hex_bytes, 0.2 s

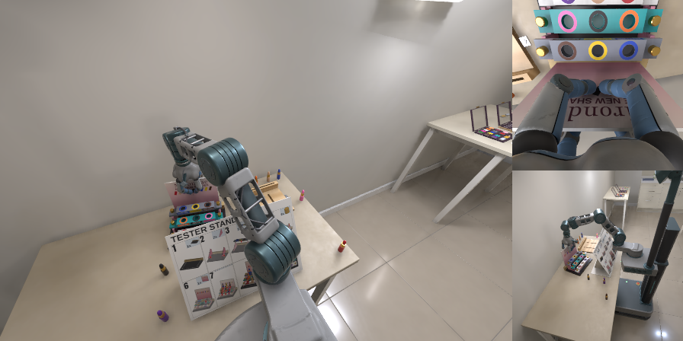R -281 586 596, -2 100 9, -84 -6 54, 15, tips 0 -16 157, 16 0 157, 0 18 157, -18 0 157. Base. Camera 758, 0 63 78, 100 0 0

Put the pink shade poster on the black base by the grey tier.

7EF8116F7800800800C5E80079D7FE84D8007FE80085D7FF7AE8007F2800800800
